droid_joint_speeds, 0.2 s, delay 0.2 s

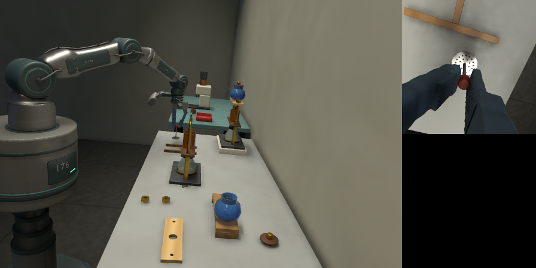R joints -67 69 49 0 62 -40, 321 687 101, 0 0 -100, -95 -30 0, 12. Torso joints 179. Base. Camera 886 -836 557, -25 92 -29, 95 29 10

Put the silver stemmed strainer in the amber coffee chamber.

[0.18, -0.57, 0.86, 0.00, -0.30, -0.18, 0.93, 0.000, 0.000, 0.000, 0.00]
